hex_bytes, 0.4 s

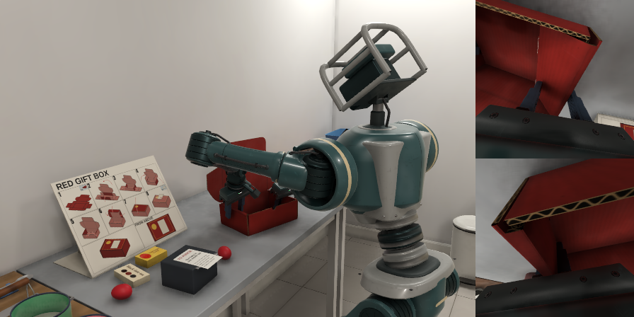R 149 587 1610, -26 91 33, -78 0 -62, 9. L -25 548 1463, -7 92 39, -77 20 -61, 48. Base. Camera 1390, -1 23 97, 100 2 0

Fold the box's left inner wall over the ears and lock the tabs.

800800800800800800FFF82180089D5CF7258FD900800800800
